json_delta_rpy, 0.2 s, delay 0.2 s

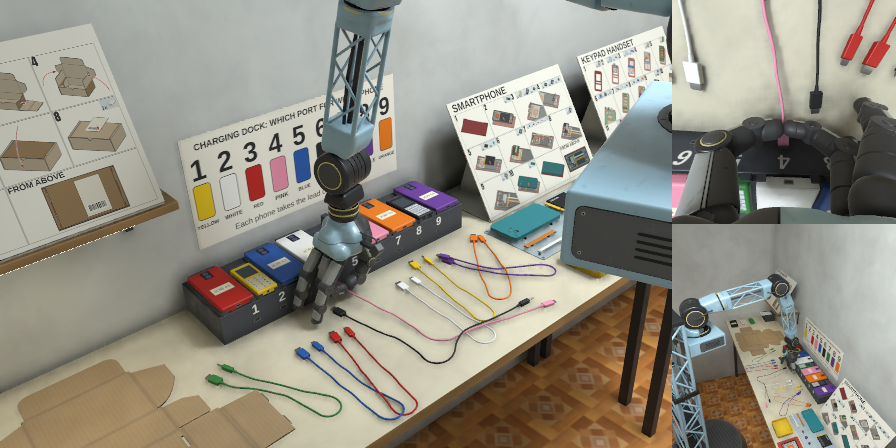R 700 -137 25, 6 1 -100, 29 96 2, 0, tips 0 -12 158, 30 98 174, 0 8 161, -30 99 174. Base. Camera 17 808 822, 52 -71 -48, -83 -55 -8

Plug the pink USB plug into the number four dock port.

{"arm": {"position": {"x": 0.3, "y": -0.1, "z": -0.3}, "thumb": {"thumb_x": 0.0, "thumb_y": 1.5, "thumb_z": -0.9}, "index": {"index_x": 0.0, "index_y": 3.6, "index_z": -1.3}, "middle": {"middle_x": 0.0, "middle_y": -1.6, "middle_z": -1.5}, "ring": {"ring_x": 0.0, "ring_y": 2.8, "ring_z": -1.9}}}
